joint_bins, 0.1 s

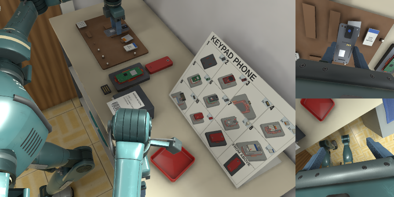R joints 94 45 -63 115 -74 115 -106, 374 -182 220, 0 0 -100, 0 -100 0, 110. L joints 73 80 -67 83 87 -96 18, 419 539 79, 0 -1 -100, 28 -96 1, 45. Torso joints 256. Base. Camera 348 -430 841, 13 58 -80, 98 -21 0

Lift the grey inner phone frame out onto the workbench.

128 128 128 128 128 128 128 255 128 126 129 110 125 128 112 73 128 128 128 128
